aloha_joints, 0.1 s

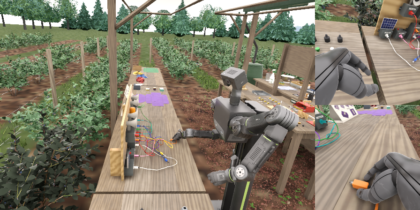R joints -26 11 2 122 -37 -69 123, 371 -362 812, 67 -7 -74, -11 -99 0, 11, tips 13 23 105, 13 57 106, 5 37 62, -8 34 55, -18 33 50. L joints 10 132 -70 127 -147 -39 -76, 271 369 1021, -5 -75 -66, -98 -9 17, 11, tips 13 -23 105, 13 -57 106, 5 -37 62, -9 -33 55, -18 -33 50. Torso joints 760. Base. Camera 654 1234 1739, -7 -93 -35, -100 6 5
[0.175, 2.298, -1.214, 2.216, -2.558, -0.675, -1.319, 0.14, 0.013, -0.023, 0.105, 0.013, -0.057, 0.106, 0.005, -0.037, 0.062, -0.009, -0.033, 0.055, -0.018, -0.033, 0.050, -0.460, 0.195, 0.028, 2.123, -0.643, -1.201, 2.138, 0.14, 0.013, 0.023, 0.105, 0.013, 0.057, 0.106, 0.005, 0.037, 0.062, -0.008, 0.034, 0.055, -0.018, 0.033, 0.050, 0.760, 0.000, 0.000, 0.000]

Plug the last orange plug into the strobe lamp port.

[0.175, 2.299, -1.213, 2.217, -2.558, -0.674, -1.318, 0.14, 0.013, -0.023, 0.105, 0.013, -0.056, 0.106, 0.005, -0.036, 0.063, -0.009, -0.033, 0.055, -0.017, -0.033, 0.050, -0.458, 0.195, 0.027, 2.119, -0.642, -1.201, 2.138, 0.05, 0.013, 0.028, 0.105, 0.013, 0.052, 0.106, 0.005, 0.037, 0.062, -0.008, 0.034, 0.055, -0.018, 0.033, 0.050, 0.760, 0.000, 0.000, 0.000]
